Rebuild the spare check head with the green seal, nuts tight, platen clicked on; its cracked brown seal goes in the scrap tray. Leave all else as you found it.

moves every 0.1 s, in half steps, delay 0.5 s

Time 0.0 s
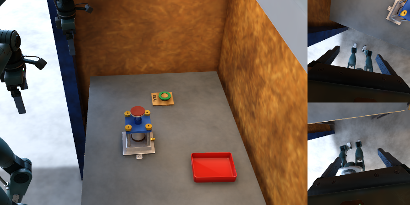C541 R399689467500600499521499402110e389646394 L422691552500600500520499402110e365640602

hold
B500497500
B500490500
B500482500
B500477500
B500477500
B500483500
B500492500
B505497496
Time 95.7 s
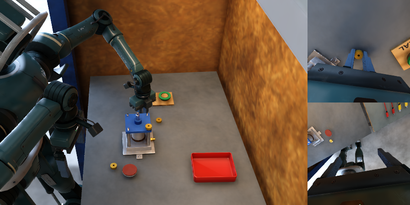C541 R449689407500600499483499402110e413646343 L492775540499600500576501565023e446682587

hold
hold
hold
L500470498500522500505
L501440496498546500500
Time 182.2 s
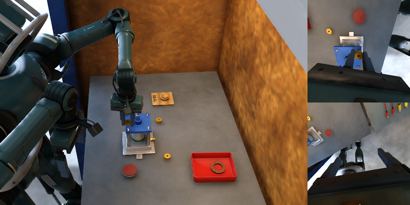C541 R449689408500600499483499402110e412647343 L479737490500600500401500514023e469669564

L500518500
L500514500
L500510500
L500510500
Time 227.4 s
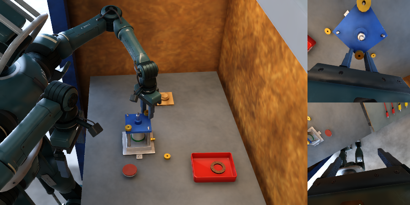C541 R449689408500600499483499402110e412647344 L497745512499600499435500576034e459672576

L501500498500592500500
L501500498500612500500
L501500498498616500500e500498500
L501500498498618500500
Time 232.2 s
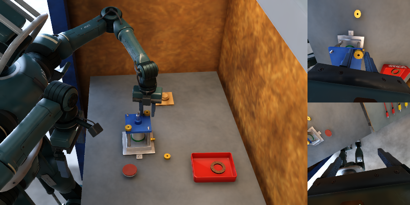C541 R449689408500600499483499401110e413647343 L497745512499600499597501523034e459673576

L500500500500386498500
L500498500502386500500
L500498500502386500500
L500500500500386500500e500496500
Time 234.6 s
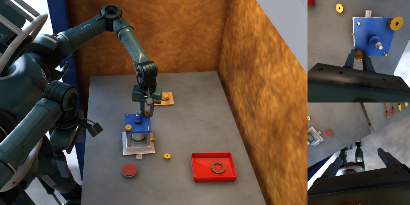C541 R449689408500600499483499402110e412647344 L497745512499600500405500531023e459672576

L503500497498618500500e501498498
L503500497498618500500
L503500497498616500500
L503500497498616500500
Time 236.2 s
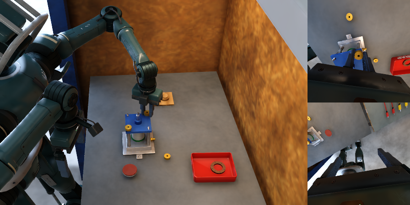C541 R449689408500600499483499402110e412647344 L497745513500600500583500444023e459673576

hold
L499498496500512500500
L499498496500544500500
L499498496500572500500
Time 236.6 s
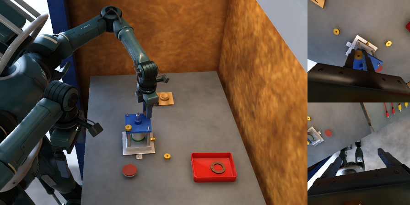C541 R449689408500600499483499402110e412647344 L497745513499600500536500407023e459673576

L500498498500556500500
hold
hold
hold
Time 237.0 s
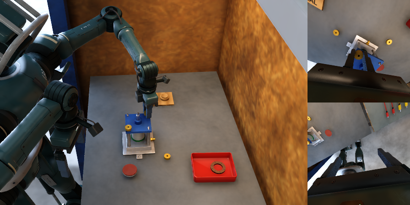C541 R449689408500600499483499402110e412647344 L497745513499600500524500403023e459673576

L501498498500504500510
hold
hold
hold
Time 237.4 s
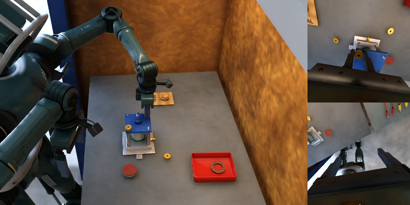C541 R449689408500600499483499402110e412647344 L497745513499600500501500400025e459673576

hold
hold
hold
L499468502500478500505
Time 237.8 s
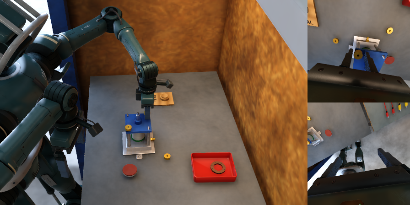C541 R449689408500600499483499402110e412647344 L497745512499600500500500400035e460673576

L497440507500452500500
L496444519500422500500
L494468534500400500500e471492525
L490508554500390500500e461504534
L485544569500390500500e453518538
L484570574500390500500e453530536
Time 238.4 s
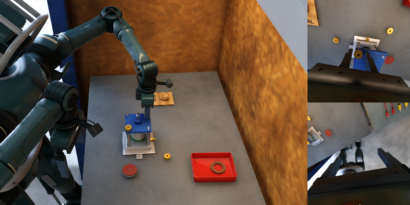C541 R449689408500600499483499402110e412647344 L497738513499600500516500401040e458671577

L485582567502388500500e456532533
L487590560502388500500e468530522
L490592552502388500500e477524516
L492584537502388500500e490520509
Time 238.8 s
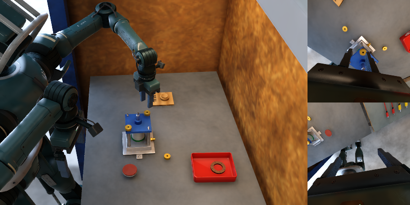C541 R449689408500600499483499402110e412647343 L495737522499600499574500433040e450672584

L495568522500396500500e500516500
L498538511500436500500
L499512504500476498500
hold
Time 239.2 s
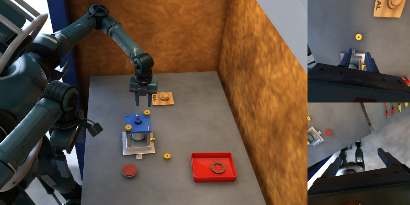C541 R449689408500600499483499402110e412647343 L492755536499600500600501510040e443679589

hold
hold
L500508500
L500518500
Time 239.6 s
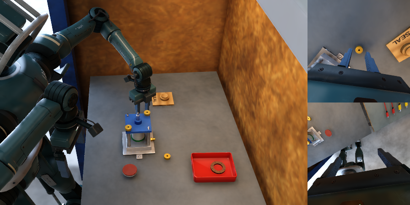C541 R449689408500600499483499402110e412647344 L492767540499600499576501565040e443681589

L500532500
L500538500
L500532500
L500518500
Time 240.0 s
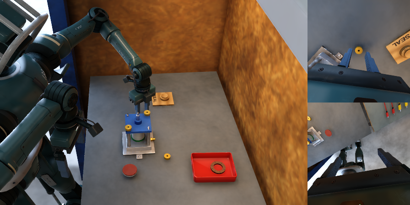C541 R449689408500600499483499402110e412647344 L491768540500600499576501565040e443681589

hold
hold
L500500500
hold
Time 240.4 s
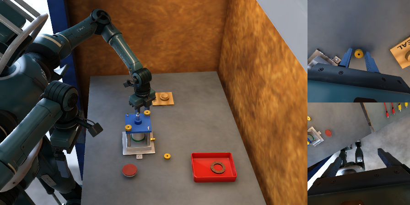C541 R449689408500600499483499402110e412647344 L491775540500600499576501565040e445683587

L500500500500500500461
hold
hold
hold
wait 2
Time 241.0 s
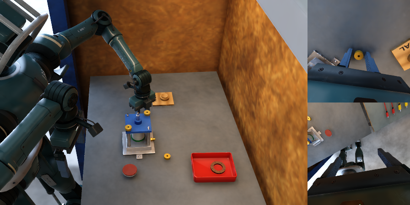C541 R449689408500600499483499402110e412647344 L491776540500600499576501565031e445683587

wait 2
L500482498500490500500
L499460496500472500500
L495438489502440500500
L491424478502410501500
L486416464500396500500e490480502
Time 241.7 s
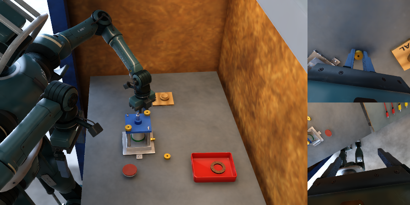C541 R449689408500600499483499402110e412647344 L491776540500600499576501565023e445683587

L481416455500394500500e501478498
L478420448500394500500e509480494
L474426442500394502500e520480487
L471430439500392502500
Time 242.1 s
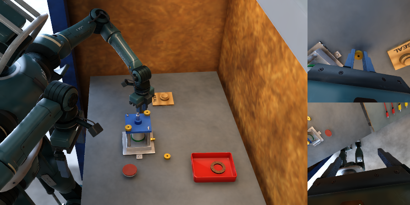C541 R449689408500600499483499402110e412647344 L490763537500600500543500590023e442681589

L470436435500392500500
L470448433500392500500
L472464435500394500500e540474470
L480490451500394500500e533480474
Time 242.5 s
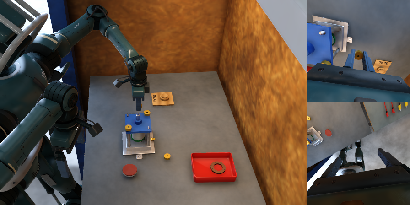C541 R449689408500600499483499402110e412647344 L486748528500600499476501597023e443676588

L487514472500400500500e521496485
L493516489498436500500e508500492
L500506498498476500500e500498500
hold
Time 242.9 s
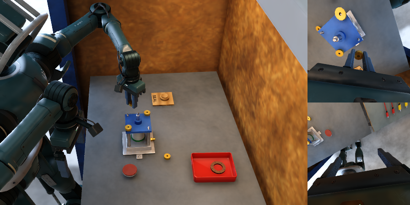C541 R449689408500600499483499402110e413647344 L480735515500600500414500551023e451672583

hold
L500500500
hold
hold
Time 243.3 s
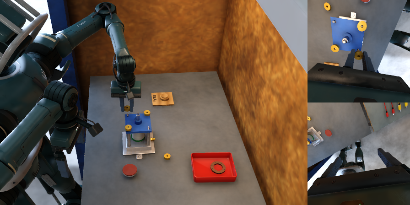C541 R449689408500600499483499402110e413647344 L477737509500600499400500496023e454671581

L499508504
L500516508
L499520506
L499520502
L500518500
L500514500
L500512500
